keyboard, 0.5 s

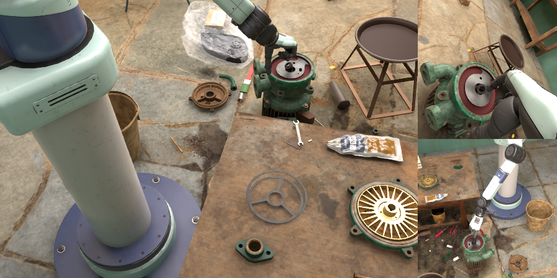R 174 836 996, 9 99 -9, 75 0 67, 52, tips 15 -1 124, 15 89 126, 6 43 75, -10 40 66, -21 39 60. Camera 1187, -5 77 64, 100 6 0

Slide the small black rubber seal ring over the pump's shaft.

> d6 f1 w8 k2 q14 l7 x21 thumb 1 14 0 index 1 -14 -1 middle 0 0 -1
